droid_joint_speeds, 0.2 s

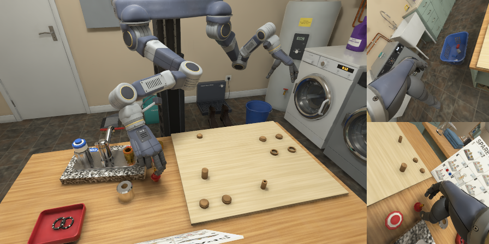R joints -23 67 87 88 -30 -85 -78, 549 -318 76, 0 0 -100, 97 23 0, 43, tips 15 18 125, 24 76 126, 6 76 125, -10 40 66, -21 39 60. L joints 99 48 -67 128 37 -101 35, 348 424 169, 0 0 -100, -80 -60 0, 96, tips 15 12 123, 21 -106 124, 4 -106 125, -13 -107 122, -28 -104 102. Torso joints 562. Base. Camera 1005 -417 539, -76 34 -55, 42 91 -2

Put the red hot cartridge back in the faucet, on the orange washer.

[-0.02, -0.21, 0.14, -0.12, 0.21, 0.20, -0.04, 0.65, -0.001, 0.023, 0.000, 0.000, -0.027, 0.000, 0.000, -0.020, 0.000, 0.000, 0.000, 0.000, 0.000, 0.000, 0.000, 0.00, 0.00, 0.00, 0.00, 0.00, 0.00, 0.00, 0.00, 0.000, 0.000, 0.000, 0.000, 0.000, 0.000, 0.000, 0.000, 0.000, 0.000, 0.000, 0.000, 0.000, 0.000, 0.000, 0.000, 0.000, 0.000, 0.00]
